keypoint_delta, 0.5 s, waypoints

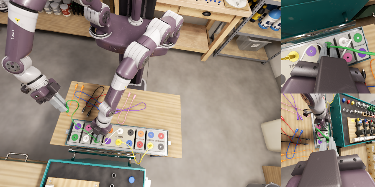R -265 601 195, 49 75 -44, -3 -49 -87, 10. L -149 813 97, -29 83 -49, -86 0 51, 11. Base. Camera 873, 10 90 42, 99 -11 0

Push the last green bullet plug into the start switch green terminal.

R498502496500495492501505509 L499503497509499494489500506 B500500500
